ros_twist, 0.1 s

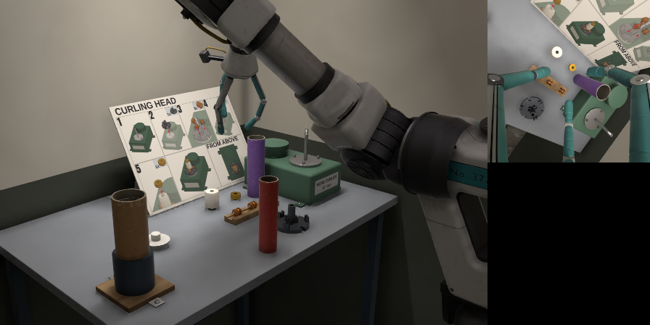R -16 -669 244, -15 -34 -93, -96 -19 22, 67, tips 0 -40 200, 35 20 199, -34 20 199. Base. Camera 857 266 575, -66 -68 -32, -71 70 0

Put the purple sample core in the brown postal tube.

twist: {linear: {x: -0.228, y: -0.084, z: 0.000}, angular: {x: -0.28, y: 0.17, z: 0.08}}
gripper: {position: 0.068}
thumb: {thumb_x: 0.000, thumb_y: 0.000, thumb_z: 0.000}
index: {index_x: 0.000, index_y: 0.000, index_z: 0.000}
middle: {middle_x: 0.000, middle_y: 0.000, middle_z: 0.000}
cmd_vel: {linear: {x: 0.000, y: 0.000}, angular: {z: 0.00}}
